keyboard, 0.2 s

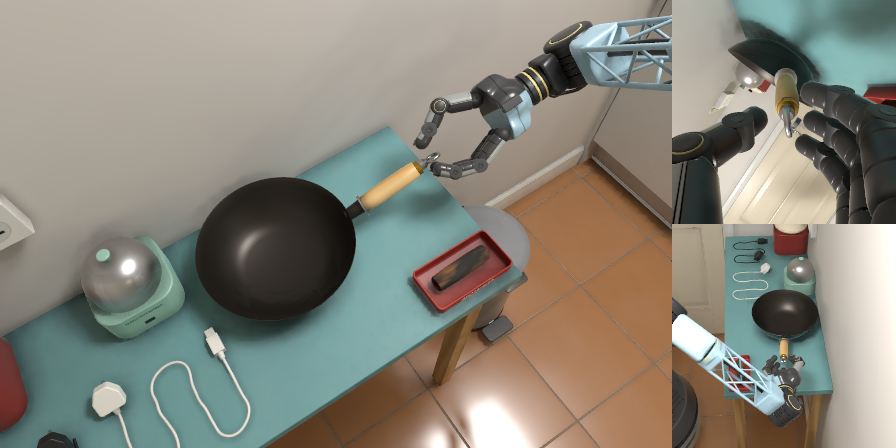R 117 761 573, -84 34 -42, 54 51 -67, 35, tips 0 -29 176, 30 24 178, 0 30 178, -30 24 178. Base. Camera 894, -6 86 50, 100 7 0

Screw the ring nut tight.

> d10 r4 w5 z6 thumb 0 -5 0 index 0 7 0 middle 0 4 0 ring 0 7 0
